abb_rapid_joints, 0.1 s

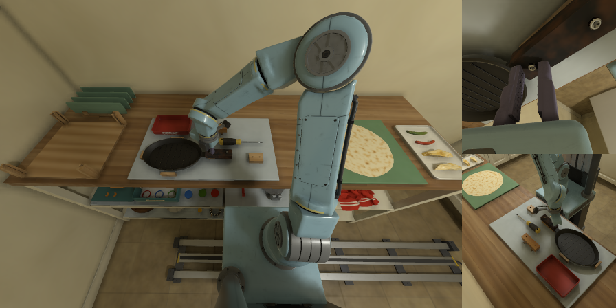R joints 2 31 57 121 -50 55 -88, 371 269 74, 0 1 -100, -51 -86 0, 17. Torso joints 475. Camera 10 185 590, 56 0 -83, 1 -100 0
MoveAbsJ [2.5,30.9,56.6,120.7,-50.2,54.5,-87.8], vmax, fine, tool0;
g_MoveTo 17.4;
Set_torso [475.2];

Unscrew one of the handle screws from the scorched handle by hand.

MoveAbsJ [-1.5,28.4,51.0,120.8,-44.7,52.1,-64.3], vmax, fine, tool0;
